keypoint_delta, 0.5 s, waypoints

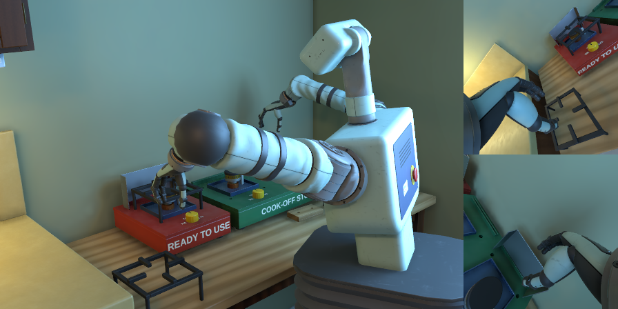R 124 475 1960, -12 99 9, -82 -15 55, 58, tips 13 4 105, 20 75 106, 6 75 105. L -161 461 1189, 0 100 0, 80 0 -60, 50, tips 13 -8 104, 20 -71 105, 6 -71 106. Base. Camera 724, -1 28 96, 100 4 0

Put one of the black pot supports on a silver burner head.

R614520381553493523489510437t500491500i500508500m499509500 L499500500498500503505500497t500500500i500500500m500500500 B500500500
